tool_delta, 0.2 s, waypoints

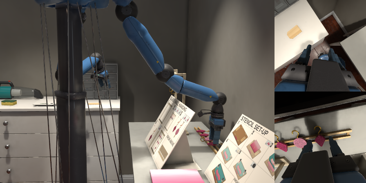R 415 509 1500, -8 100 -1, 6 0 -100, 58. L -225 300 2041, 23 88 41, 77 10 -63, 61. Base. Camera 554, 0 16 99, 100 -1 0

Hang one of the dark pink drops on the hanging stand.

R501500510500500500500 L500501500500501500500 B500500501
